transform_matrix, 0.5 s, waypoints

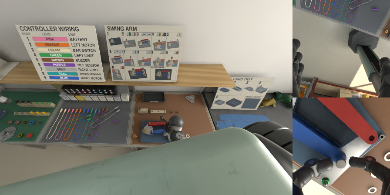R 292 -224 853, 10 -2 -100, 58 -81 7, 23, tips 0 -22 128, 23 93 136, 0 19 130, -23 95 135. L 361 429 1380, 0 0 -100, 0 -100 0, 126, tips 0 76 145, 23 -74 147, 0 -74 147, -23 -74 147. Base. Head -13 56. Camera 121 -14 1616, 55 -13 -83, -22 -97 0
right matrix: 0.810 0.578 0.095 0.292 0.582 -0.813 -0.018 -0.224 0.067 0.070 -0.995 0.853; gripper: 0.023; thumb: 0.000 -0.022 0.128; index: 0.023 0.093 0.136; middle: 0.000 0.019 0.130; ring: -0.023 0.095 0.135
left matrix: 1.000 0.001 -0.002 0.361 0.001 -1.000 -0.002 0.429 -0.002 0.002 -1.000 1.380; gripper: 0.126; thumb: 0.000 0.076 0.145; index: 0.023 -0.074 0.147; middle: 0.000 -0.074 0.147; ring: -0.023 -0.074 0.147
base: 0.000 0.000 0.000
head: -0.227 0.976

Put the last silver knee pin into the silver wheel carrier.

right matrix: 0.801 0.590 0.102 0.358 0.595 -0.803 -0.021 -0.180 0.070 0.078 -0.995 0.885; gripper: 0.027; thumb: 0.000 -0.023 0.129; index: 0.023 0.102 0.130; middle: 0.000 0.021 0.130; ring: -0.023 0.102 0.129
left matrix: 1.000 0.001 -0.001 0.361 0.001 -1.000 -0.001 0.428 -0.001 0.001 -1.000 1.380
head: -0.225 0.976
